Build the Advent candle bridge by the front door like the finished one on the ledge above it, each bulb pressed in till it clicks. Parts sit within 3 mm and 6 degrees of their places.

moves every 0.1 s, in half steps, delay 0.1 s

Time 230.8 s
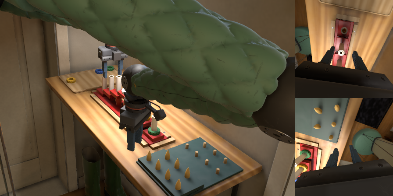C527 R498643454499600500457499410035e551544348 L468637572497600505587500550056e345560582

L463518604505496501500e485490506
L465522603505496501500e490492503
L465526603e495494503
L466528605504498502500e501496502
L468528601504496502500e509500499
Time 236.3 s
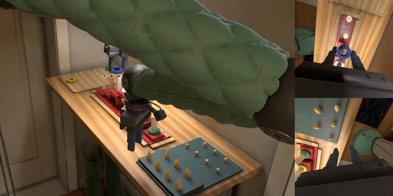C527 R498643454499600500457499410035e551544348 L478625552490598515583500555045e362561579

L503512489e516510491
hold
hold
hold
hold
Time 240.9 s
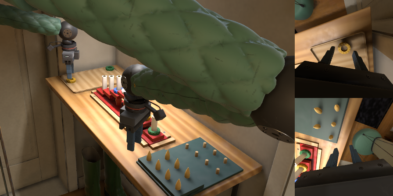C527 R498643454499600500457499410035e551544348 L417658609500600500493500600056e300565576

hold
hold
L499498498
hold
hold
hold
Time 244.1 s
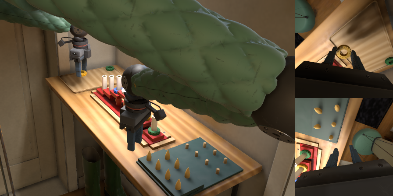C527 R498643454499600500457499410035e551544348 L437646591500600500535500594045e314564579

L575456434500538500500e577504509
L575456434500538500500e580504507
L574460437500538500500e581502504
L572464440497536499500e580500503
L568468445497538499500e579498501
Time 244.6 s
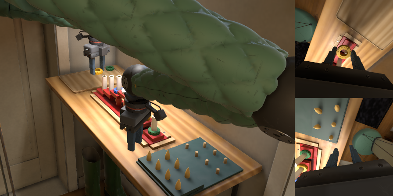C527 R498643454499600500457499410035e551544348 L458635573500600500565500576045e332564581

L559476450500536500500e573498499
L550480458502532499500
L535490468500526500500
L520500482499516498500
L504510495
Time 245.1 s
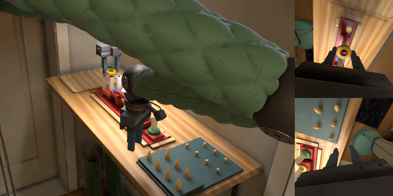C527 R498643454499600500457499410035e551544348 L470632564500600500583500556045e345563581

hold
hold
hold
L497498499
hold
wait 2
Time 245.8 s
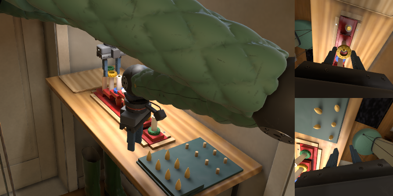C527 R498643454499600500457499410035e551544348 L470634564500600500583500556045e345564580

L496496500
hold
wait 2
L498498501
hold
hold
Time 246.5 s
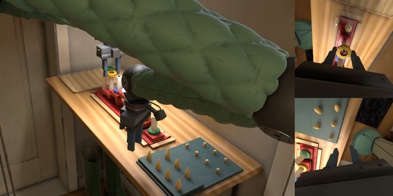C527 R498643454499600500457499410035e551544348 L470634564500600500583500556045e345564580

hold
L497500499
L497504499
L497510499
L497510499
L497506499
hold
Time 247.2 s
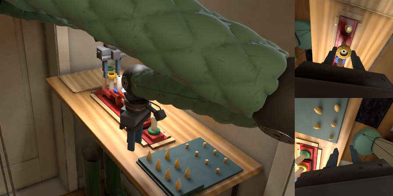C527 R498643454499600500457499410035e551544348 L470636564500600500583500556045e345565580

hold
hold
L496518500501502502500
L496542500e516514491
L497558499500500500500e515520487
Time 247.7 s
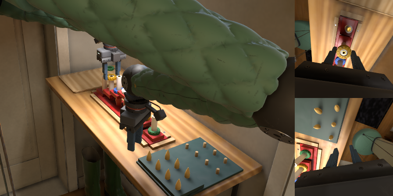C527 R498643454499600500457499410035e551544348 L470641564499600500583500555045e346567579

L497560499e514524485
L497548499
L497530499
L498512501
L497506499500500500511
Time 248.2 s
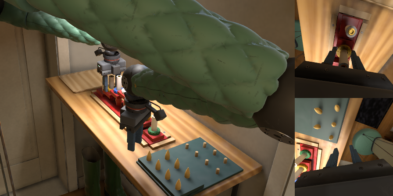C527 R498643454499600500457499410035e551544348 L470652564500600500583500556045e347571577

hold
hold
hold
L497494499
L497484499
L497472502499498498500
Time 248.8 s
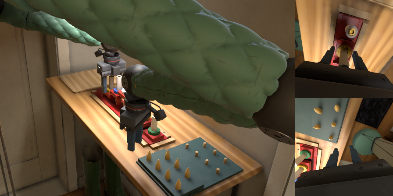C527 R498643454499600500457499410035e551544348 L470652564499600500583501556056e347571577

L495462512498488497500
L493462525495478496500
L488464535492470493500
L483466539492466493500e475494505
L479470544492464491500e471492505
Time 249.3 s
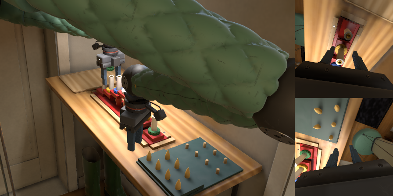C527 R498643454499600500457499410035e551544348 L469643570504600496572500569056e340569578

L477472548494464490500
L472476548492464491500
L472480548494464490500
L473486550494464490500
L474488552496464489500
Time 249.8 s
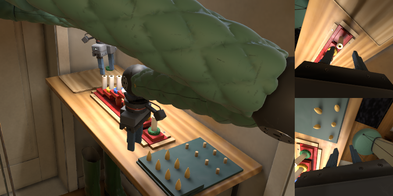C527 R498643454499600500457499410035e551544348 L463637582515599493545500589056e328568578

L475490553496464489500
L477496552496464489500e475502496
L480498558498464489500e477502497
L483502558500464488500e483506494
L487506558500464488500
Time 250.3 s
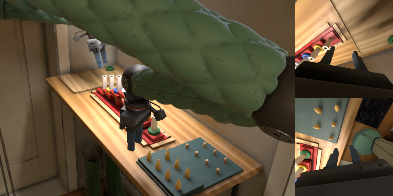C527 R498643454499600500457499410035e551544348 L457636597526596496513500599056e318568577

L490506563500464488500e496536477
L496508562500466488500e510582446
L496512558501468490500e526612421
L497516559504468491500e542614412
L500520569506466490500e560610408
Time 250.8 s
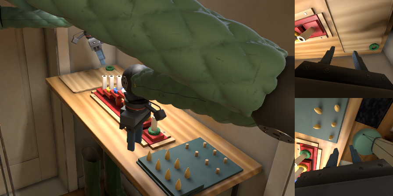C527 R498643454499600500457499410035e551544348 L456639614535593506481501598056e319588562

L502524572506464490500e577596412
L503528577506462490500e589582414
L504528576506464490500e599566423
L505530578506464490500e609552428
L506530575508464491500e618540432
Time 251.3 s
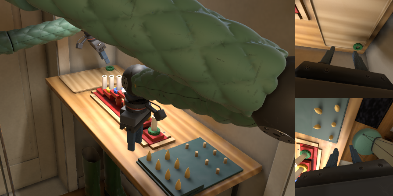C527 R498643454499600500457499410035e551544348 L457646634540589522450501587056e340609541

L508528569509464492500e624528436
L508528562509464492500e627518441
L507526552509468495500e621506449
L503520533507478496500e594496462
L502512512504490500500e560494480
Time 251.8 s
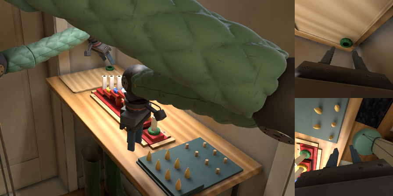C527 R498643454499600500457499410035e551544348 L459655651537585539427501568056e367614526

L499506503503496501500e533494493
Le517494502
hold
hold
hold
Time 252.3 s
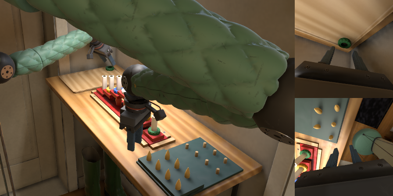C527 R498643454499600500457499410035e551544348 L459656652536584541425500566056e370614524

hold
L497512499e526492497
L497524499e540492489
L500524496e540492489
L497516499e530490496
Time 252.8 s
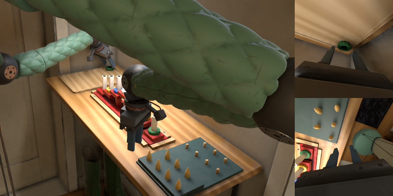C527 R498643454499600500457499410035e551544348 L459660652536584541425500566056e375614520

L497510499e527490498
L496504500e526490501
L497500499e520492502
hold
hold
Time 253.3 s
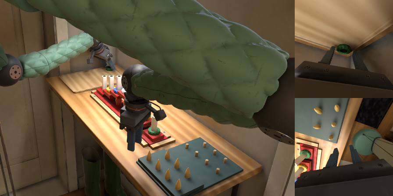C527 R498643454499600500457499410035e551544348 L459662652536584541425500566056e378614518

L497498499500500500486
hold
hold
hold
L497496499
L497486499e516490507
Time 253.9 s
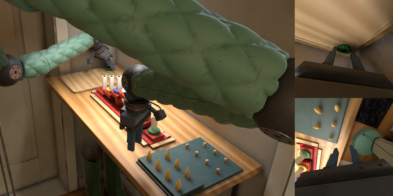C527 R498643454499600500457499410035e551544348 L459662652535584541425500566044e378614518

L498474497500502500500e525490499
L503466482500516500500e524494493
L505466465500532500500e503502494
L504468454500538500500e486506499
L503470450499538498500e478508501
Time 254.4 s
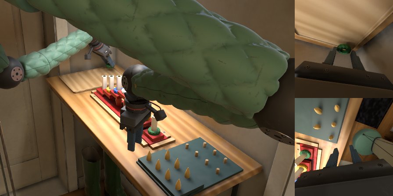C527 R498643454499600500457499410035e551544348 L460655645542584534439499579044e379615514

L505472449499538498500
L502474448500538500500
L501476446500540500500
L501476449499540498500
L501478449499540498500e468500521
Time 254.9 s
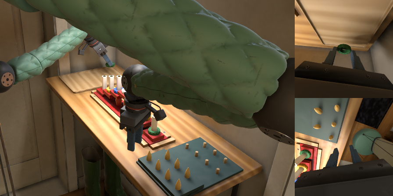C527 R498643454499600500457499410035e551544348 L462648631552584517470499596044e372619513

L501482449500538500500e462498526
L497482451500538500500e470498524
L499482450497540499500
L498480448497540499500
L501480449500538500500
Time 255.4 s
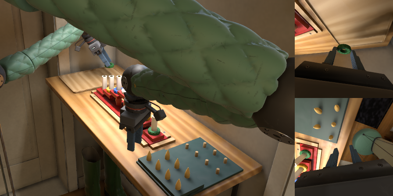C527 R498643454499600500457499410035e551544348 L462644618554584497506500600044e363619516

L497482451500538500500
L497482451499540498500
L496482449497540499500
L498482448498538501500
L496482449500538500500
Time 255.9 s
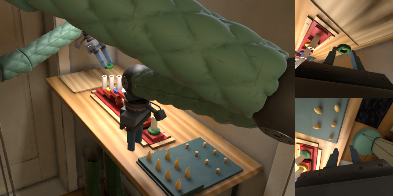C527 R498643454499600500457499410035e551544348 L462640604549584478541500591044e359619518

L496484449500538500500
L496484449499538498500
L498484448497540499500
L497484446498540501500e490488531
L495486447500540500500e470482547
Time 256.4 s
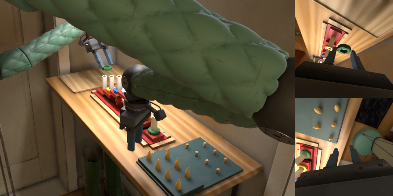C527 R498643454499600500457499410035e551544348 L462636590538584462571500571044e356618522

L493490451500538500500e459474561
L494490453499538498500e458466568
L494494457499538498500e466460573
L494500465500536500500e474458570
L495506480498522501500e485466555
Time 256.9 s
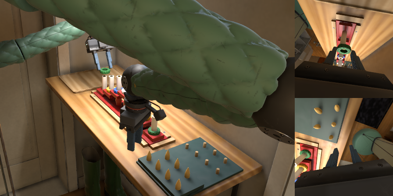C527 R498643454499600500457499410035e551544348 L461635578522584451591500541044e343610538

L498512492497508499500e495480528
Le503490514
L497500499
L497498502
hold
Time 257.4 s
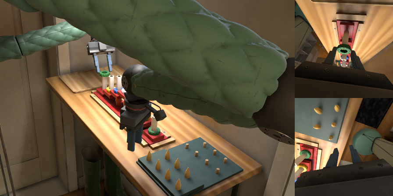C527 R498643454499600500457499410035e551544348 L461637577521584450593500538044e341608542

hold
hold
L497502499
L497506499
L497508499
L497508499
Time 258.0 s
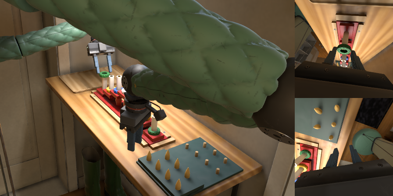C527 R498643454499600500457499410035e551544348 L461639577521584450592500538044e341608541

L497506499
hold
hold
hold
L497518499
L497542499
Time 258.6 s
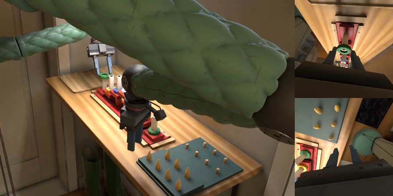C527 R498643454499600500457499410035e551544348 L461640577521584450592500538044e341609541

L496558498
L497558499
L497548499
L497530499
L497514499
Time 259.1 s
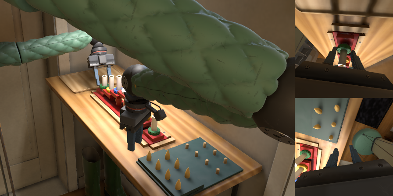C527 R498643454499600500457499410035e551544348 L461654577521584449592500538044e342610538

L497506499502500499512
hold
hold
hold
L497496499
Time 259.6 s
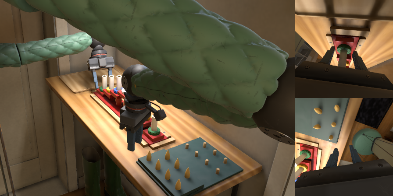C527 R498643454499600500457499410035e551544348 L461656577521584450593500538056e342611538

L497484499
L494472501
L472466511509498504500
L443468521518498508500
L415472525525500511500
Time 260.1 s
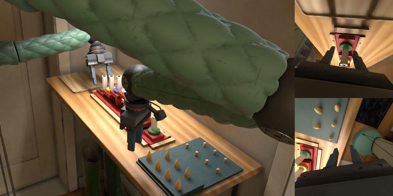C527 R498643454499600500457499410035e551544348 L455650580519588456592500539056e335610540

R499498503501502497495 L397476522529500514500
R519508512501510497500 L390478517533500513500
R542518525500518500500 L387482512533500513500
R552524530500522500500 L388484509531500514500
R550526531500522500500 L388484509531500514500
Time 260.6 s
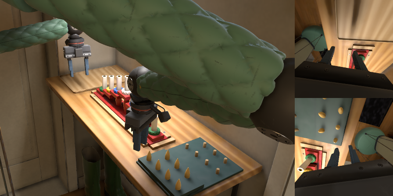C527 R506647458500600500447500415030e551545350 L426645584507599484592500539056e307605542

R529520518500514500500 L406486505528502512500e419468507
R510512506 L421488504522502510500
L453492502
L483496498504500502500
R497498499
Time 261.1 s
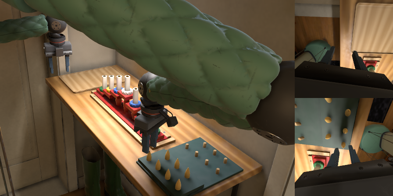C527 R510650460500600500442500419030e551547351 L411643585500600500592500538056e292599542

hold
hold
L497498499
R497496499
hold
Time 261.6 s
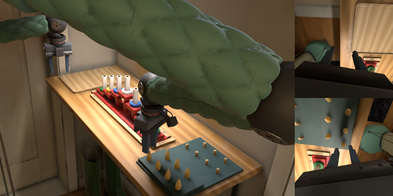C527 R510651461500600500442500419030e551547352 L411643585499600500592500538056e292599542

R498496501
hold
hold
hold
R499516498
R499536498
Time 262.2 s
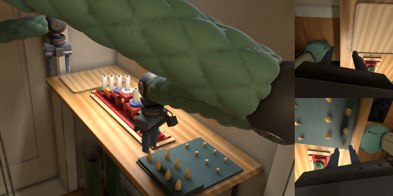C527 R510651461500600500442500419030e550547352 L411643585499600500592500538056e292599542

R497542499
R498534501
R499522498
R499512498
R497504499
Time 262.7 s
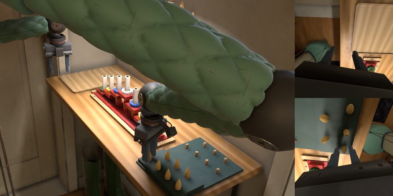C527 R510660461500600500442500419030e549551354 L411643585499600500592500538056e292599542

hold
hold
R497498499502500499470
hold
hold
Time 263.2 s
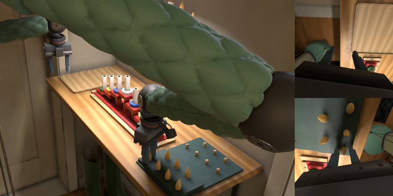C527 R510661461500600500442500419015e549552353 L411643585499600500592500538056e292599542

hold
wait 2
R497490499
R497478499
R499466498
R499458498
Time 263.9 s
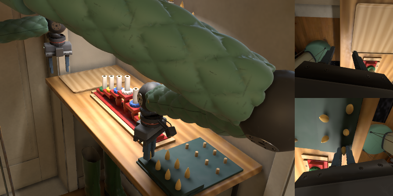C527 R510657461500600500442500419014e549550352 L411643585499600500592500538056e292599542

R490454510
R474454531e509502536
R460460551
R448462567
R442466575
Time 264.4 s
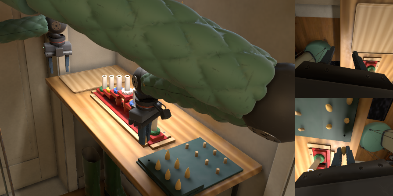C527 R503646470500600500442500419014e551551361 L411643585499600500592500538056e292599543

R437468582
R439472586
R436474590e488538613
R441476589500500500500
R443478593
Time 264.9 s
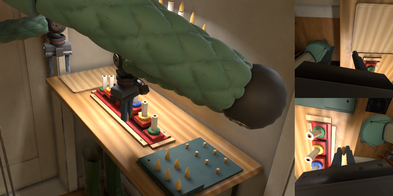C527 R487639494500600500442500419014e549561387 L411643585499600500592500538056e292599542

R448482594 L499498498
R451482595
R455482595
R460484595
R462484598
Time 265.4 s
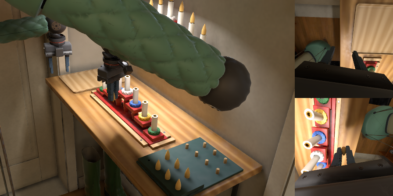C527 R474635520500600500442500419014e542568415 L411643585500600500592500538056e292599542

R464486602
R467486604
R474488603
R476490603
R477492605
